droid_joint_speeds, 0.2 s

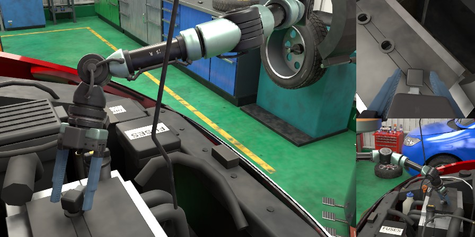R joints 12 91 107 51 107 64 109, 638 -340 130, 51 -2 -86, -2 -100 1, 56. Torso joints 717. Camera 1077 -3 570, -85 -26 -46, -29 96 1

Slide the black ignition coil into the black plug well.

[-0.04, 0.08, -0.03, 0.08, -0.04, 0.07, 0.00, 0.29, 0.000]
